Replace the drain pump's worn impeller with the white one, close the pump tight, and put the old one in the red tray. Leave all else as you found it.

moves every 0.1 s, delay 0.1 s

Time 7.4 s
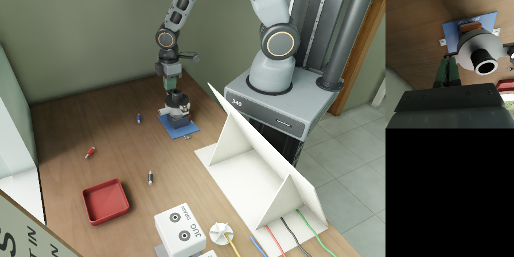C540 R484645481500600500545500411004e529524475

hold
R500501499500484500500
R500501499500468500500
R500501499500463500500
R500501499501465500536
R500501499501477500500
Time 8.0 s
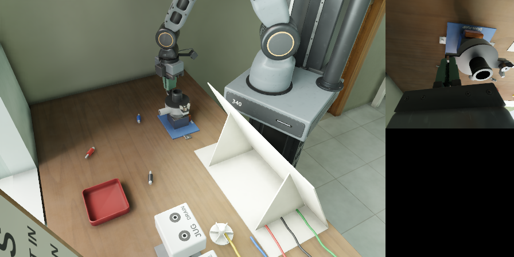C540 R485645481500600500575500433004e529524475

hold
hold
hold
hold
hold
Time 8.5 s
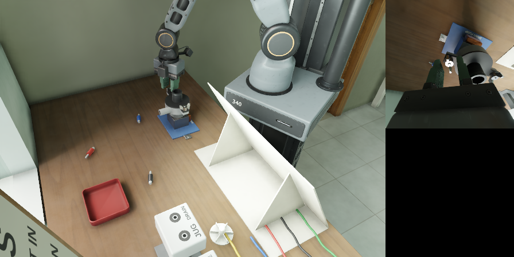C540 R485645480500600500586500450034e529524475

hold
hold
R498503502
R497506504500501500500
R504505512499508500500
R512502519499516500500
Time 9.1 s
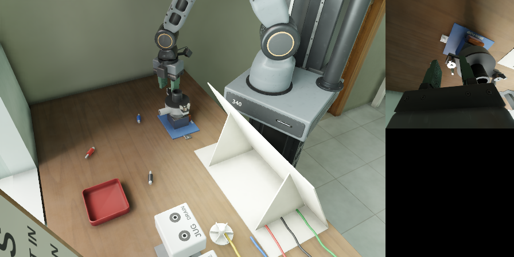C540 R484646482500600500585500448040e528525475

R512501518500519500500
R506501513501519500500
R499501513500518500500
R495501515500518500500
R494501511500519500500
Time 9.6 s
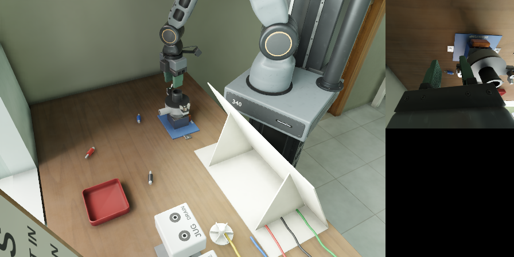C540 R487646491500600500562500421040e530524480

R491501503500517500500
R476501491500510500500
R461501481
R469501480
R488501483
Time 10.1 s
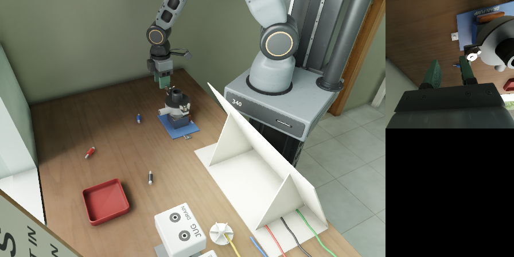C540 R475646487500600500545500411040e524528479

R502500483
R509501482
R511501486
R515501494
R528501508
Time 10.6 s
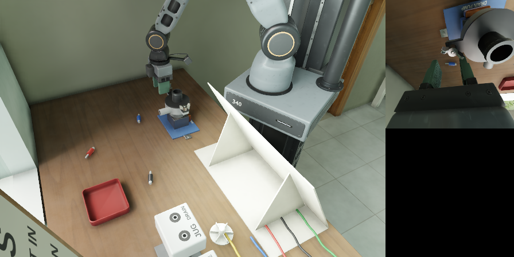C540 R477646480500600500545500411040e524527475

R540501519
R531500519
R512500515
R498502517
R491501520
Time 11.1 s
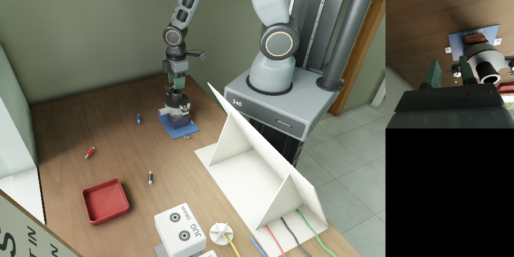C540 R490646487500600500545500411040e531523478

R488501515
R485501505
R472501491
R460501481
R469501481
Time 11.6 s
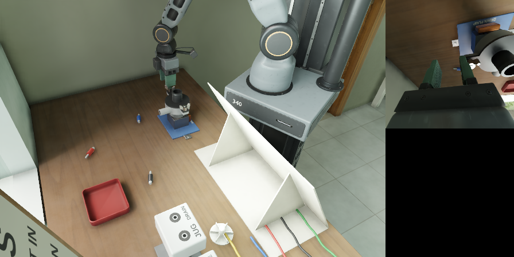C540 R479646490500600500545500411040e527526480

R488501484
R502500483
R508501481
R511501485
R515501494
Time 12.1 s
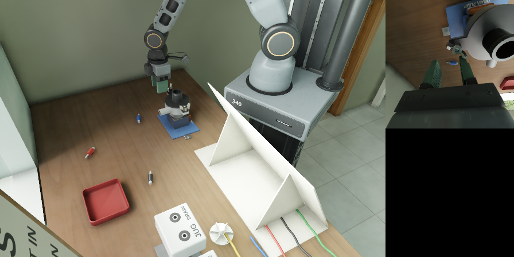C540 R476646480500600500545500411040e524528475

R529501508
R540501518
R529501515
hold
hold
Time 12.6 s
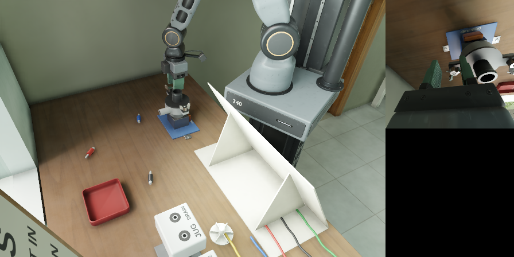C540 R490646485499600500545500411040e531523477

R500501500
hold
R501501505
R502501511
R498501517
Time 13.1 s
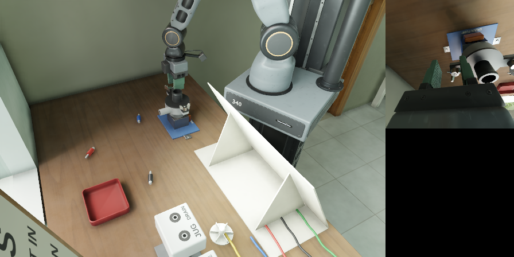C540 R490646486500600500545500411040e531523478

R492501519
R488501514
R485501506
R472500492
R460501481
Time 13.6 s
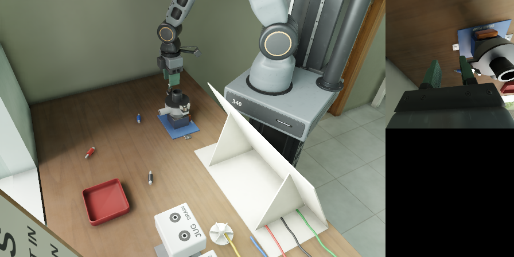C540 R484646492500600500545500411040e529525481

R469501480
R489501484
R503500483
R508501481
R511501485
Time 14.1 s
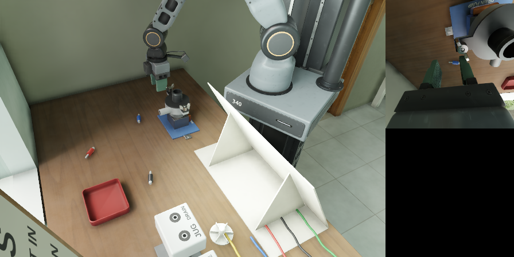C540 R475646482500600500545500411040e523528476

R515501494
R528501508
R540501519
R531501520
R512501516
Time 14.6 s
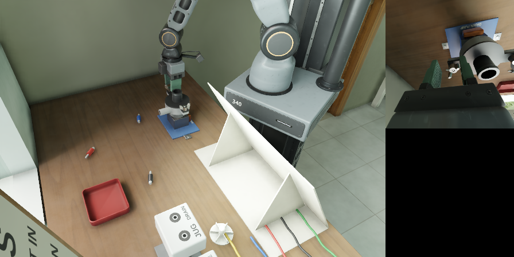C540 R489646485500600500545500411040e530524476

R497501517
R491501519
R489501515
R485501506
R471501491
